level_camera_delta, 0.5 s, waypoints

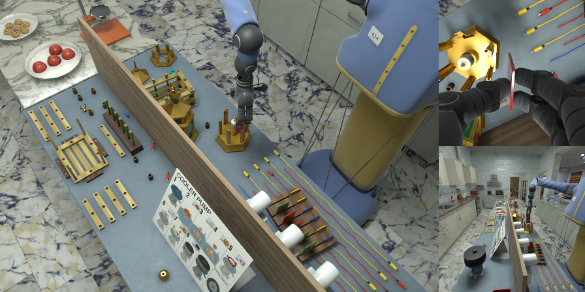R 89 1123 896, 1 100 -7, 12 -7 -99, 0, tips 0 -11 176, 15 10 178, -15 10 178. Base. Camera 2202, 0 83 56, 100 0 0

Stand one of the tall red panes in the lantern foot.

R481522536501503501500t500510496i500492497m500492497 B500500500
